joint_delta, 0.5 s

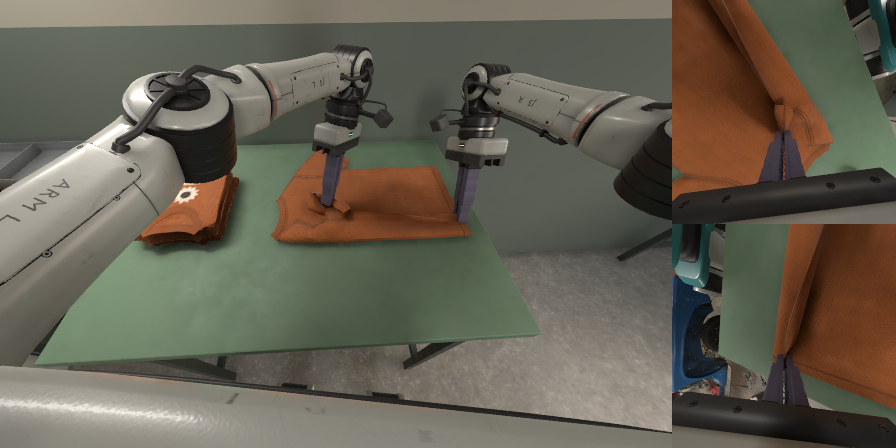R joints 90 18 -103 41 -73 111 -75, 508 -245 833, -49 -7 -87, 86 12 -50, 3. L joints 93 -9 -108 27 -69 105 -77, 525 58 843, -33 14 -93, -87 34 36, 4. Torso joints 275. Base. Head 5 52. Camera 145 7 1237, 61 5 -79, 9 -100 0

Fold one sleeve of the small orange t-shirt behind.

R510540508578496464536523 L511558508619496440534522 B500500500 E499500
